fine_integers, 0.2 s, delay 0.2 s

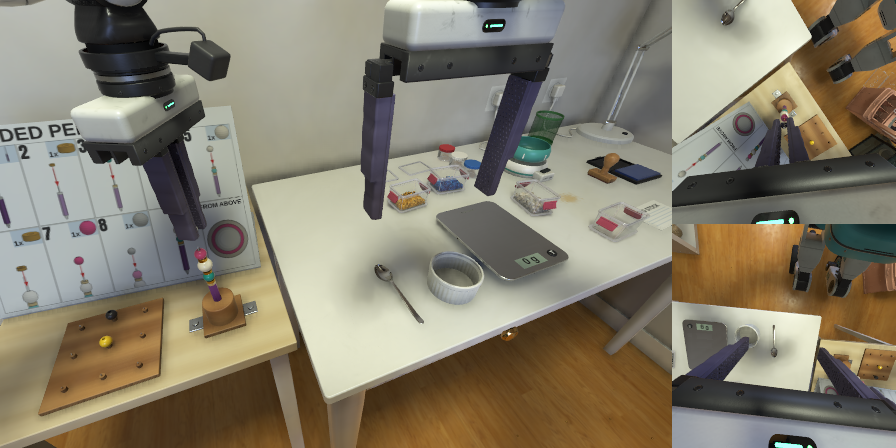R 384 -215 1022, 0 0 -100, 0 100 0, 128. L 509 50 952, 0 0 -100, -91 42 0, 12. Base. Camera 152 -28 1197, 75 -25 -61, -32 -95 0
38444,-21504,102212,-6,31412,3,12800,50871,4967,95155,16905,-26471,36,1198,0,0,0

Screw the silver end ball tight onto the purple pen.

38444,-21505,102214,-5,31412,4,12800,50860,4959,94436,16898,-26478,36,944,-6,-1,0
